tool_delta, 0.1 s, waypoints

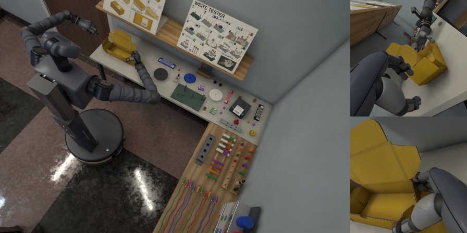R -201 1482 1198, -79 46 41, 47 2 88, 88, tips 14 -1 125, 21 103 125, 5 102 126, -12 98 121, -28 97 106. L -474 1413 1330, 54 84 0, -77 49 40, 42, tips 16 -18 124, 24 -75 125, 6 -75 126, -10 -41 66, -21 -40 59. Base. Camera 2324, 11 90 41, 99 -12 0

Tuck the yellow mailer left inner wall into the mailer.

R497501499499500501485t500522501i500492502m499487501r500501500l500500500 L501517518502502500501t501501501i500500500m500500500r500500499l500500500 B500500501
